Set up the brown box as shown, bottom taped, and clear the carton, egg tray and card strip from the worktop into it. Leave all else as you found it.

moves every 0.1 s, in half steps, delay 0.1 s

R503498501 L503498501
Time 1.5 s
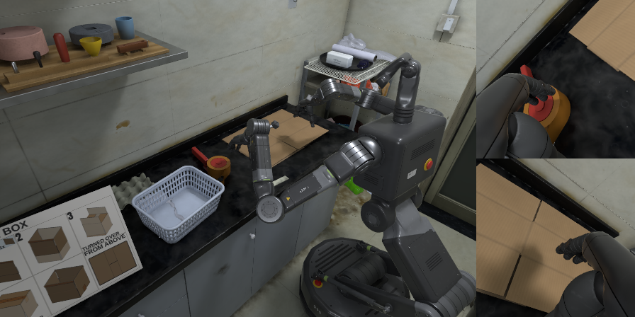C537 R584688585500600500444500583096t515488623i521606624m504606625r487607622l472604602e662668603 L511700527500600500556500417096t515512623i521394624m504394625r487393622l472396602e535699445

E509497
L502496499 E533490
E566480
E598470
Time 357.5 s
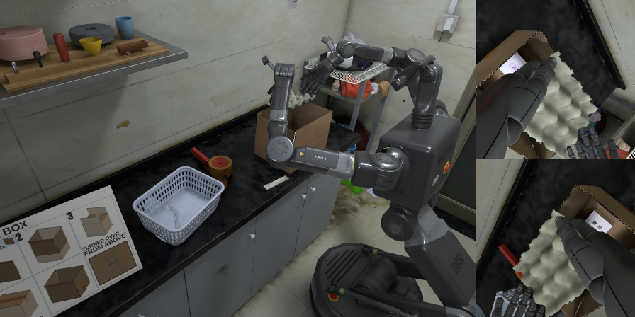C537 R577641590417523448495588547030t555604574i527643596m504653602r482646597l460623585e696621599 L558641571555523581546411494030t556396574i527357597m504347602r483355597l460377585e540654468

hold
Rr500499501
Rr500499502 Lm500502503
Rm499497503
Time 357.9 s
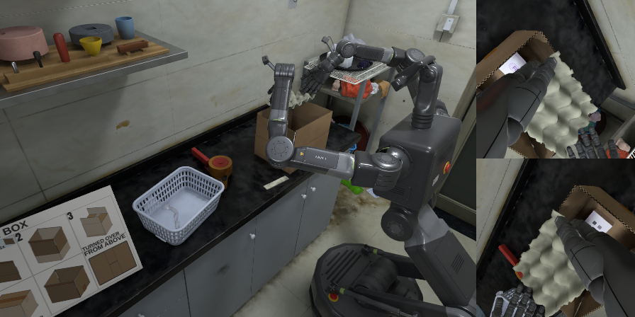C537 R577641590417523448495588547030t555604574i527643596m505653602r482645597l460623585e696621599 L558641571555523581546411494030t556396574i527357597m504346602r483355597l460377585e540654468

R501498499500500500500r500499501 L501498499500500500500m500502502
Rr501496504 Lm500506506r499501501
R506510494500500500500r501495505 L508510497500500500500m499507506
R513528490501500499500r500500499 L518528495499502501500m499501500
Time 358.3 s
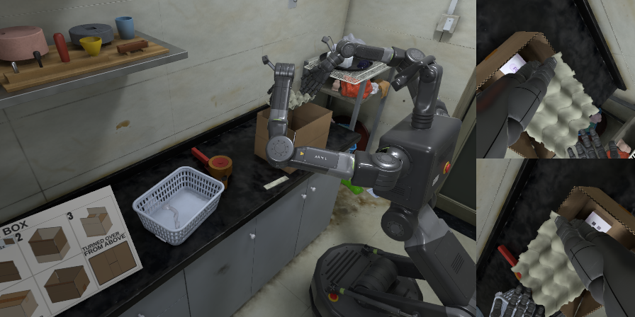C537 R578641590418524449496588547029t555604574i527643596m504652603r483643600l460623585e696621598 L557641571554524581547412494029t556396574i527357597m505349605r482355598l460377585e540654468

R511542488503500497500r500501497 L524544498497502503500m498500498
R507550490504502499500r500502497 L521550501497502503500m498499497r501500500
R501560490504502496500r500502497 L516558504496502504500m498499497
R497564489507500493500r500502496e490504502 L513562504494502506500m499500497
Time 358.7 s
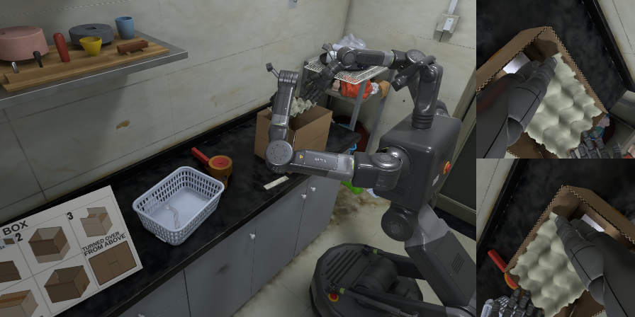C537 R580651589418528450499586550029t555604574i527643596m504651604r483643600l460623585e698623599 L561651571554528580550413497029t556396574i527357597m504348604r482356598l460377585e540658466

R494566489508498491500m499500501r500502496e483502500 L511566505492500509500
R494564489510500490500r500502496 L510566507490500510500m500501498
R493566490511500488500m500501499r500501496 L511566508489500512500m500502499
R491566489512500487500r500502495 L513566507488500513500m500501500
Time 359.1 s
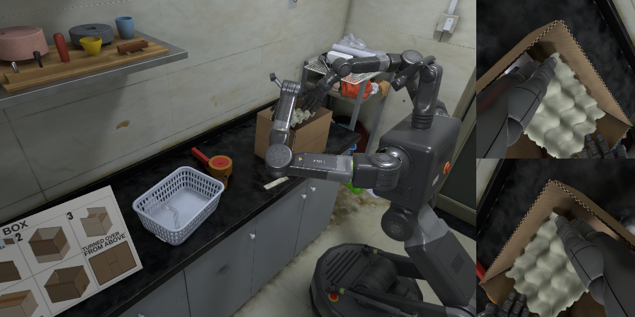C537 R578665587420537452505583556029t555604574i527643596m504652604r482644599l460623585e695623599 L563666572552537577556417502029t556396574i527357597m504348601r483355597l460377585e540662467

R493564490512500487500m501500500r500501497 L511562505489500512500m501500502
R494558492511500488500m500500499r500500501e467496494 L509558505490500510500e504508510
R494554492510500490500r500500502 L507554504490500510500
R496550493508500491500m500501499 L506550503490500510500m500500501
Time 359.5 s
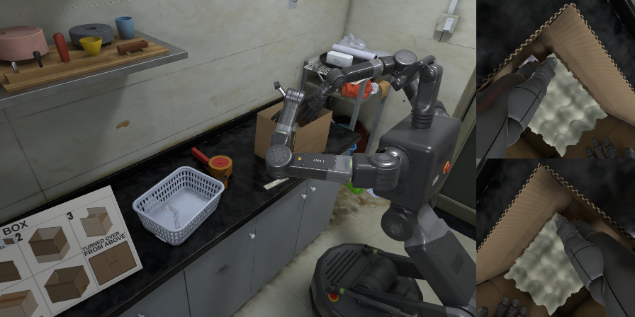C537 R576681585425549456512576564029t555604574i527643596m504652602r482645597l460623585e686623598 L565681574548549573563423509029t556396574i527357597m504348602r483355598l460377585e541666470

R498546493507502493500 L506546503493500507500m500499500
R499540496506502494500 L506540503494500506500
R499532496504500496500 L504532501496500504500
R500526497 L503526500497500503500
